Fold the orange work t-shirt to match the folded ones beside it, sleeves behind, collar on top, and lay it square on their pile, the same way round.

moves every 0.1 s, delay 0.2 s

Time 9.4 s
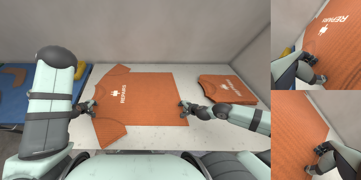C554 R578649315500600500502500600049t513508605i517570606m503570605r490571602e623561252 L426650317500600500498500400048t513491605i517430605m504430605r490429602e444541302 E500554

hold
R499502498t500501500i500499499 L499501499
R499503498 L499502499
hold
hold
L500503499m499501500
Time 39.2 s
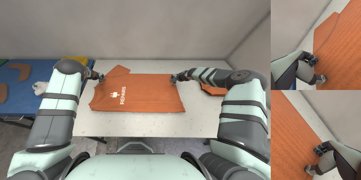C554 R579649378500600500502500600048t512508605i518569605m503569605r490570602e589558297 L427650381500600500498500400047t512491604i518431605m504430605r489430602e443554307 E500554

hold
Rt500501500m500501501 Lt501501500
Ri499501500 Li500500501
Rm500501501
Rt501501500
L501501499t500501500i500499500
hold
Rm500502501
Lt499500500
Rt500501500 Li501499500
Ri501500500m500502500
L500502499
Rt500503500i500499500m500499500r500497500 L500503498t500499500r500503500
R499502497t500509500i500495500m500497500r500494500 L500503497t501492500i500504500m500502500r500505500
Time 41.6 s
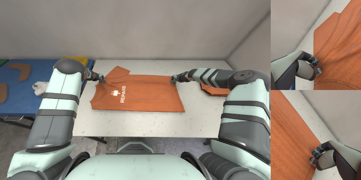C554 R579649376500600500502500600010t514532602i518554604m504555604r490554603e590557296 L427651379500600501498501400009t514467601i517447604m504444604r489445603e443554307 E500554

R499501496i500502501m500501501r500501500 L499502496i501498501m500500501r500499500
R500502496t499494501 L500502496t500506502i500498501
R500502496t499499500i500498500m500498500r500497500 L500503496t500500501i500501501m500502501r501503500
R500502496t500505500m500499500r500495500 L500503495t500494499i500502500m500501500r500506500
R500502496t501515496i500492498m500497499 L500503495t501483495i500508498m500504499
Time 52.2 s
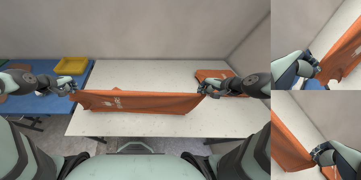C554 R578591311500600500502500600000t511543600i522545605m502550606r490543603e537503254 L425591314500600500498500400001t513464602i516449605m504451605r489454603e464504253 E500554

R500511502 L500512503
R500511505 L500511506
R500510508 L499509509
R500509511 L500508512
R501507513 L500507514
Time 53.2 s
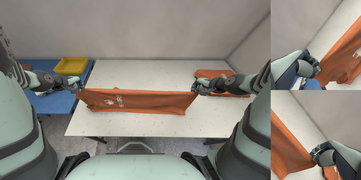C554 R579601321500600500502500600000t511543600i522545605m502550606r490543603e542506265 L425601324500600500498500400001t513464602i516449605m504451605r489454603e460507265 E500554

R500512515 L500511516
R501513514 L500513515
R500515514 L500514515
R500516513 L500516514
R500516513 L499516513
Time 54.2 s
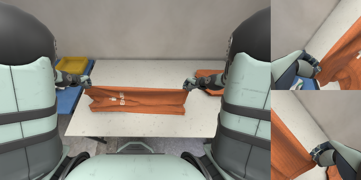C554 R579616336500600500502500600000t511543600i522545605m502550606r490543603e547516282 L426616340501600500498500400001t513464602i516449605m504451605r489454603e455517282 E500554

R500518510 L500518510
R500517511 L499517512
R500516512 L500516513
R500514514 L500514515
R500512516 L500511516500500501500
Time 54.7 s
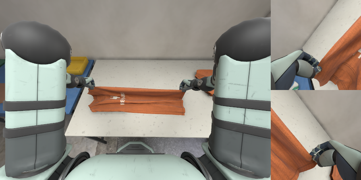C554 R579626341500600500502500600000t511543600i522545605m502550606r490543603e549523290 L426626346501600500498500400001t513464602i516449605m504451605r489454603e454524290 E500554

R500510516 L500509517
R500508516 L500508518
R500507516e500514510 L500507517
R500507516e500514510 L499507516
R500507515e502514509 L500507515
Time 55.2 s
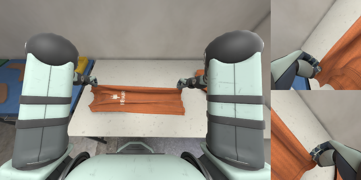C554 R579632350500600500502500600000t511543600i522545605m502550606r490543603e551530295 L426632355500600500498500400001t513464602i516449605m504451605r489454603e453531296 E500554

R500507514e503513508 L500508514
R501508512e503513508 L500507513
R501507511 L500507512
R500507510 L500507511
R500507510 L500507510
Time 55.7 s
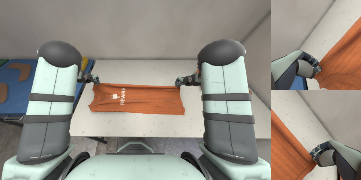C554 R579636358500600500502500600000t511543600i522545605m502550606r490543603e551536299 L426636363500600500498500400001t513464602i516449605m504451605r489454603e451537299 E500554

R500506509 L500506509
R500505507 L500505507
R500502504 L500502504
hold
hold
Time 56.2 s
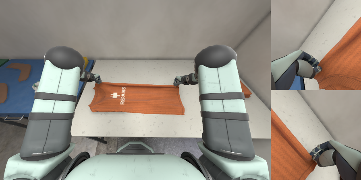C554 R579640363500600500502500600000t511543600i522545605m502550606r490543603e553540301 L426640368500600500498500400001t513464602i516449605m504451605r489454603e449541302 E500554

hold
hold
hold
L500500500
hold
L500499499
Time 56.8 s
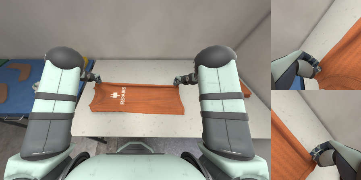C554 R579640363500600500502500600000t511543600i522545605m502550606r490543603e553541302 L426640368500600500498500400001t513464602i516449605m504451605r489454603e449542302 E500554

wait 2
R500501501 L500501501
R500503504 L500503504
R501505506 L500505506
R500505507 L500505507
R500506508 L500506507
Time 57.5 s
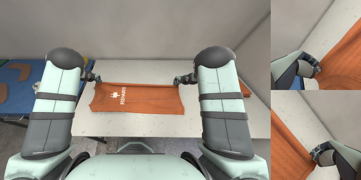C554 R579641364500600500502500600000t511543600i522545605m502550606r490543603e553542302 L426641369500600500498500400001t513464602i516449605m504451605r489454603e449543303 E500554

R500507508 L500507507
R500507507 L500508506
R500507506 L500508506
R500506505 L500507505
R500505504 L499505503
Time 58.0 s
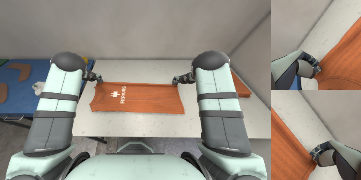C554 R580644368500600500502500600000t511543600i522545605m502550606r490543603e554546304 L427644373500600500498500400001t513464602i516449605m504451605r489454603e448547304 E500554

L499502501
hold
R500499499
hold
Lt503477488i500518493m500507497
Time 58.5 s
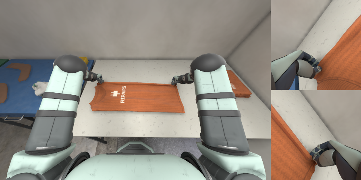C554 R580647370500600500502500600000t511543600i522545605m502550606r490543603e555549305 L426647375500600500498500400001t513464602i516449605m504451605r489454603e447550305 E500554

Rt504514493i495489495m502491496r500501500 Lt502483493i501514495m500505498
Rt502500500i495496498m502495498r500503500 L500499499t502486494i501512496
Rt501487503i496503500m501500499r500507500 Lt501490496i501510497m500503499r500500499
R500498499t502484504i498505501m501500499r500507499 Lt499499499i500505498m500501499r500497499
Rt503483504i498505501r500506499 Lt499507501i500501499m500499500r500495499
Rt502491502i499503500r500503500 Lt499508501i500500499m500499500r500495500
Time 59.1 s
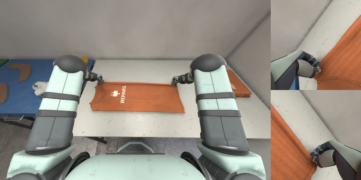C554 R580647370500600500502500600000t511537602i518548605m503550606r490548603e555549305 L426647375500600500498500400002t514465603i518449606m503451605r489454602e447550305 E500554

Rt500498501r500501500 Lt499507501i500499500m500499500
Rt500501500m500501500r500501500 Lt499505501i500498500m500498500r500498500
R500499499t500499500i500502500m500503500r500502500 Li500497500m500497500r500497500
L500498499
Rt500499500
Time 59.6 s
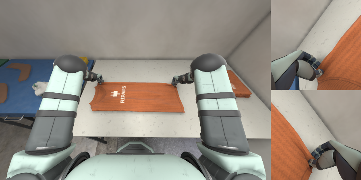C554 R580646370500600500502500600012t513527605i517551605m504551605r490552602e555549305 L426647375500600500498500400012t512474604i518449605m503449605r489449602e447550305 E500554

Lm500499500r500499500
Rt500498500i500503500m500503500r500503500 Lt500503499i500497500m500497500r500497500
hold
Lt500502500
hold
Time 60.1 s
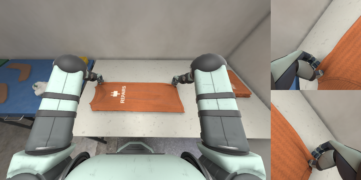C554 R580646370500600500502500600017t513525605i517554605m504554605r490555602e555549305 L426647375500600500498500400017t512476604i518446605m503445605r489445602e447550305 E500554

hold
R500498499t500499500 Lt501502500i500498500m500498500r500498500
Rt500497500i500503500m500503500r500502500 Lt501503500
Lm500498500r500498500
Rm500502500r500502500 L500498499
Ri501500500 Lt500501500i500499500m500498500r500499500
Rt500497500i500502500m500502500r500503500 Lt500503500i500497500m500497500r500497500
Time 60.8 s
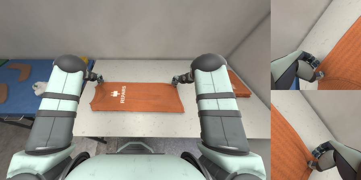C554 R580646370500600500502500600024t513521605i517558605m504558605r490558602e555548305 L426647375500600500498500400024t513479604i518442605m503442605r489442602e447550305 E500554

hold
Rm500502500
Ri500501500
hold
R500498498 L500499498t500501500i500499500m500499500r500499500
R500494498t500498500i500502500m500502500r500502500 L500495498
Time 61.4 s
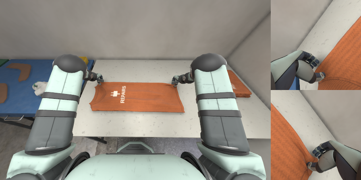C554 R580646370500600500502500600030t512518605i517561605m503561605r489561602e555548305 L426646375500600500498500400031t513482604i518439605m503439605r489439602e447549305 E500554

R499489499t500499500i500501500m500501500r500501500 L500489499t500501500
R499485499t500496500i500503500m500503500r500503500 L500484499t500503500i500497500m500497500r500497500
R500482499t500499500i500501500m500501500r500501500 L500482498t500502500i500498500m500499500r500499500
R500481499t500496500i500503500m500503500r500503500 L500481498t500504500i500496500m500496500r500496500
R500480499t500499500i500501500m500501500r500501500 L500480499t500501500i500499500m500499500r500499500
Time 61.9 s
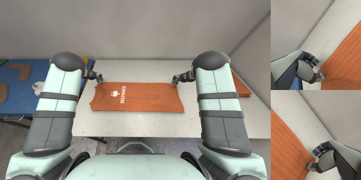C554 R580642370500600500502500600034t512516605i518563605m503563605r489563602e554546304 L426642375500600500498500400034t513484604i518437605m503437605r489437602e447547304 E500554

R500480499t500496500i500504500m500503500r500504500 L500480499t500504500i500496500m500496500r500496500
R500481498t500499500i500501500m500501500r500501500 L500481499t500501500i500499500m500499500r500499500
R500483499t500496500i500503500m500504500r500503500 L500483499t500504500i500496500m500496500r500496500
R500486499t500496500i500504500m500504500r500504500 L500486498t500504500i500497500m500497500r500496500
R500492499m500504500 L500491499
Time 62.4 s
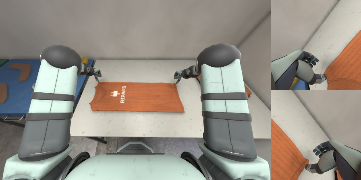C554 R580632370500600500502500600040t512513605i518566605m503566605r489566602e554539301 L426632375500600500498500400041t512487604i518434605m503434605r489433602e448540302 E500554

R500496499
hold
hold
B500500497
B502501488
B504502474
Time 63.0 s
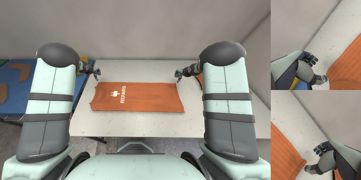C554 R580629370500600500502500600048t512509605i518570605m503570605r489570602e553537300 L426630375500600500498500400048t512491604i518431605m503431605r489430602e448538300 E500554

B506503460
B508504447
L501499499 B510505437
B511506429
B512506425
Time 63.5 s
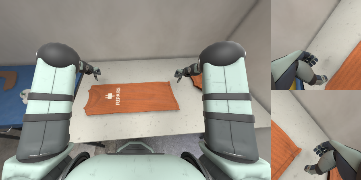C554 R580629370500600500502500600048t512509605i518570605m503570605r489570602e554537300 L427630375500600500498500400048t512491604i518431605m503431605r489430602e448538301 E500554

B512505424
B512505424
B511505430
B510505438
B508504449
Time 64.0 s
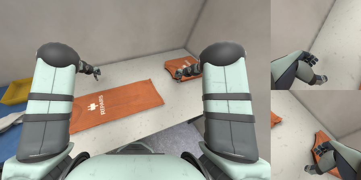C554 R580629370500600500502500600048t512509605i518570605m503570605r489570602e553537300 L427630375500600500498500400048t512491604i518431605m503431605r489430602e448538300 E500554

B506503462
B503502476
B501501490
hold
hold
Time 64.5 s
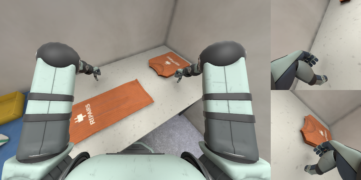C554 R580629370500600500502500600048t512509605i518570605m503570605r489570602e553537299 L426629375500600500498500400048t512491604i518431605m503431605r489430602e448538300 E500554

hold
hold
hold
hold
hold
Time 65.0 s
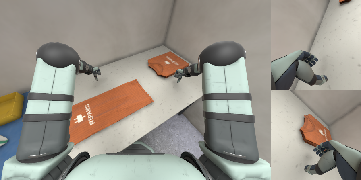C554 R580629370500600500502500600048t512509605i518570605m503570605r489570602e553537300 L426629375500600500498500400048t512491604i518431605m503431605r489429602e448538300 E500554

E510502
E531504
E554507
E562508
E548507
hold
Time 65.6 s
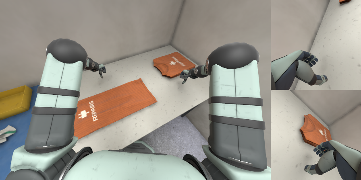C555 R592629362500600500512500599048t512509605i518570605m503570605r489570602e559537294 L440629381500600500489500401048t512491604i518431605m503431605r489430602e455538305 E505555

hold
hold
hold
hold
hold
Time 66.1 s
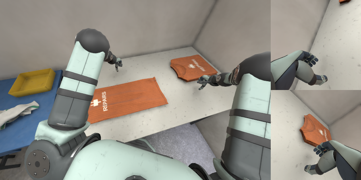C556 R613629345500600500528500596048t512509605i518570605m503570605r489570602e569536284 L466629389500600500472500404048t512491604i518431605m503431605r489429602e468537312 E515556

R492499497500497500500 L499499497500501500500
R485498494500494500500 L499499495500503500500
R480497493500492500500 L499499493500504500500
R478496492500491500500t501499500 L499499492500505500500i500499500m500499500
R477497492500490500500 L499499492500505500500
R475497492500489500500 L499499492500505500500
